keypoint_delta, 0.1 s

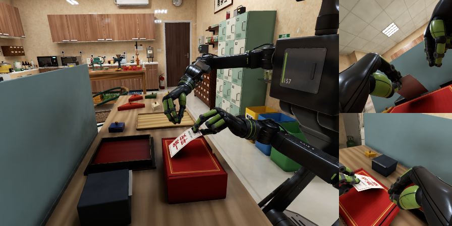R 19 232 632, 4 86 -51, -86 -23 -45, 0, tips 15 41 124, 24 50 125, 6 50 125, -10 41 61, -21 40 54. L 76 232 536, -92 39 -12, 37 92 12, 0, tips 15 -39 124, 24 -50 125, 6 -51 125, -10 -43 56, -22 -42 51. Base. Camera 1187, -1 31 95, 100 3 0

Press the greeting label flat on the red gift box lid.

R500508478t500503499i499498499m500498499r500500500l501500501 L502512501503504500502504500t501491497i498505498m500504498r500500500l500500500
